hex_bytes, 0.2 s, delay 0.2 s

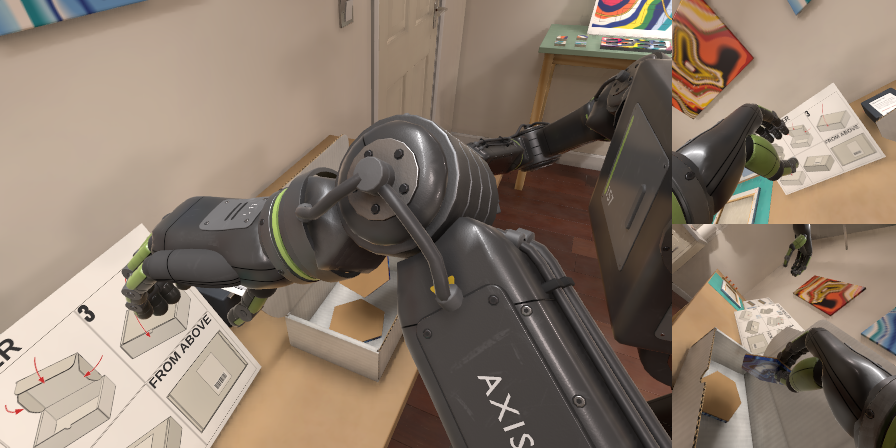R 35 465 562, -63 73 -26, -49 -64 -60, 1, tips 14 39 125, 24 55 126, 6 56 125, -10 42 56, -22 42 51. L -121 261 256, -36 93 13, 87 38 -31, 40, tips 15 -19 124, 21 -74 125, 4 -75 126, -12 -75 122, -28 -77 109. Base. Camera 614, -3 60 80, 100 5 0

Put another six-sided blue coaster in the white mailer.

8028148117F97F8803FFF800800800800800800800800800800800800800800800800800800800800800938800800800800800800800800800800800800800800800800800800
